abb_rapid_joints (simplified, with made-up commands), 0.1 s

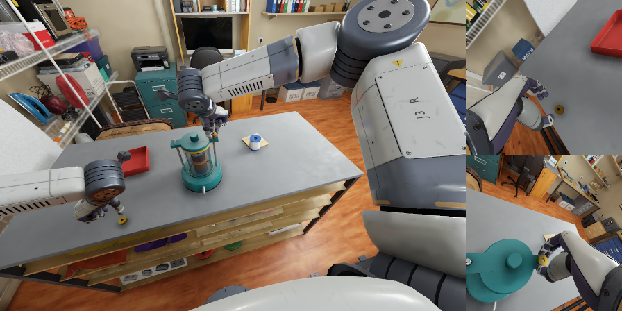R joints 121 17 -117 98 82 -81 109, 582 -65 227, 0 0 -100, 86 -51 0, 17, tips 16 31 124, 24 62 125, 6 64 125, -10 40 63, -21 39 57. L joints 104 51 -121 124 66 -100 149, 448 301 85, 0 0 -100, -26 -97 0, 40, tips 15 -19 124, 23 -74 125, 6 -75 125, -10 -40 62, -21 -39 58. Torso joints 674. Base. Camera 128 -20 568, 68 -18 -71, -26 -97 0
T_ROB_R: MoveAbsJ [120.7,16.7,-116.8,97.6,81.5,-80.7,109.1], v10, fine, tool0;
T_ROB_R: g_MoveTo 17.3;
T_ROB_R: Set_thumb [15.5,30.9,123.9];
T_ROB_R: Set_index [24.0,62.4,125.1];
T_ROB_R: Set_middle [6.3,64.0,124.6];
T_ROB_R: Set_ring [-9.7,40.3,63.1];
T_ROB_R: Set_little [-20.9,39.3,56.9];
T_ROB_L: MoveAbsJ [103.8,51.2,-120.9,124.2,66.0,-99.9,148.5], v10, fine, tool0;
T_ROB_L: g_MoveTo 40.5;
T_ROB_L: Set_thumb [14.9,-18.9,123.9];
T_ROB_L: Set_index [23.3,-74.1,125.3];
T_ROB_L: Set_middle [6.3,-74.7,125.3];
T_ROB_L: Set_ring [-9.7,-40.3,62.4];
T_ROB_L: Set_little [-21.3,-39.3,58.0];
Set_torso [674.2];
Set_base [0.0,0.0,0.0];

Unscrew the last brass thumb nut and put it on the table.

T_ROB_R: MoveAbsJ [120.2,25.9,-115.7,103.8,76.0,-65.1,84.4], v400, fine, tool0;
T_ROB_R: g_MoveTo 2.7;
T_ROB_R: Set_thumb [17.6,56.7,114.0];
T_ROB_R: Set_index [21.8,48.6,121.0];
T_ROB_R: Set_middle [5.9,51.9,119.9];
T_ROB_R: Set_ring [-9.7,40.4,60.7];
T_ROB_R: Set_little [-20.7,39.9,54.8];
T_ROB_L: MoveAbsJ [103.9,51.4,-120.8,124.2,66.2,-100.1,148.3], v40, fine, tool0;
T_ROB_L: g_MoveTo 40.8;
T_ROB_L: Set_thumb [14.5,-18.2,123.7];
T_ROB_L: Set_index [23.1,-74.2,124.8];
T_ROB_L: Set_middle [6.3,-75.2,125.0];
T_ROB_L: Set_ring [-9.7,-40.3,64.4];
T_ROB_L: Set_little [-21.4,-39.4,59.6];
Set_base [0.0,-0.1,0.0];
